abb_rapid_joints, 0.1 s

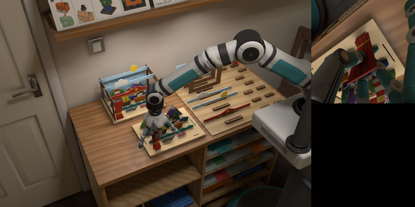R joints -61 51 77 -2 51 63, 377 564 131, 4 0 -100, 100 -1 4, 1, tips 0 -8 146, 89 -29 145, 6 6 148, -6 7 147, -97 -32 142. Torso joints 743. Base. Camera -556 977 1213, 69 -31 -66, -44 -90 -3
MoveAbsJ [-61.3,50.8,77.3,-2.4,51.0,63.2], vmax, fine, tool0;
g_MoveTo 1.1;
Set_thumb [0.0,-7.5,146.1];
Set_index [89.4,-28.6,145.4];
Set_middle [6.1,6.4,147.7];
Set_ring [-5.9,7.1,146.8];
Set_little [-97.2,-31.9,141.8];
Set_torso [742.8];
Set_base [0.0,0.0,0.0];

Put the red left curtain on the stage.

MoveAbsJ [-60.9,50.4,78.0,-1.3,50.0,63.1], vmax, fine, tool0;
g_MoveTo 0.0;
Set_thumb [0.0,0.5,141.7];
Set_index [89.3,-28.5,145.5];
Set_middle [0.0,-2.6,141.6];
Set_ring [1.4,-1.0,140.4];
Set_little [-99.3,-32.6,140.3];
Set_base [0.0,-0.1,0.0];
